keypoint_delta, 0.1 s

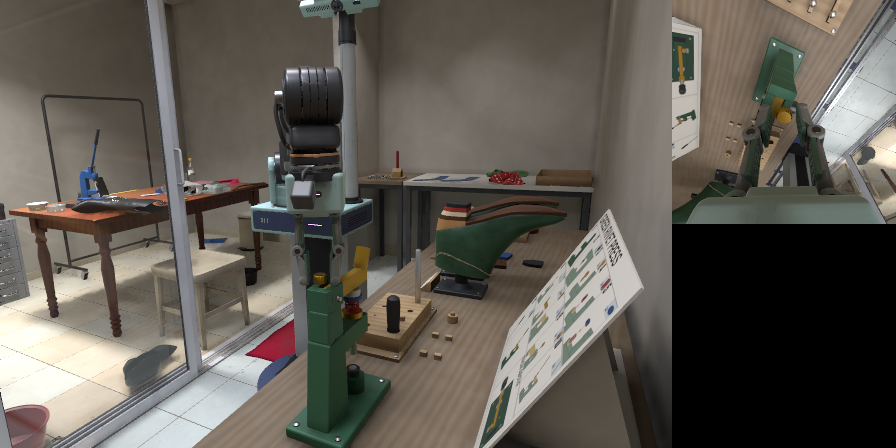R -27 190 559, 0 100 0, -100 0 7, 28. Base. Camera 420, -1 22 98, 100 3 0

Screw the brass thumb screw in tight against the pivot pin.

R500500500500500500500500499 B500500500
